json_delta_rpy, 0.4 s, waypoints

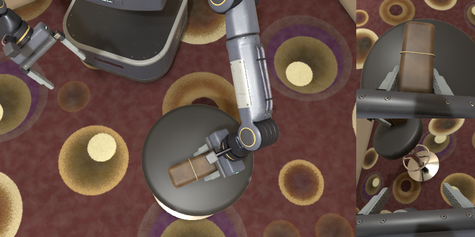R 481 93 668, 12 64 -76, 77 -54 -33, 110. L 586 521 567, 35 -39 -85, -74 -67 0, 60. Camera 717 501 1446, -26 -10 -96, -33 94 -1

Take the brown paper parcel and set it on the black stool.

{"right": {"position": {"x": 1.4, "y": 4.6, "z": 4.9}, "rotation": {"roll": 2.0, "pitch": -1.4, "yaw": 2.5}}, "left": {"position": {"x": -0.2, "y": 0.0, "z": 10.6}, "rotation": {"roll": 0.0, "pitch": 0.3, "yaw": -0.5}, "grip": 0.49}}
